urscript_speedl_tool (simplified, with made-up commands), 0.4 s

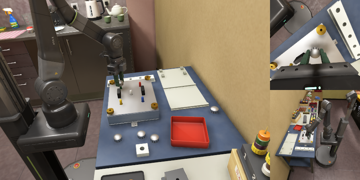R -134 510 873, 0 100 0, 46 1 89, 34. Base. Camera 608, -5 54 84, 100 10 0

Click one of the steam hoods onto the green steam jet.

speedl(in_tool([0.003, -0.003, 0.056, 0.00, 0.00, 0.00]), a=5)
rq_move(252)
set_base([0.000, 0.000, 0.000])
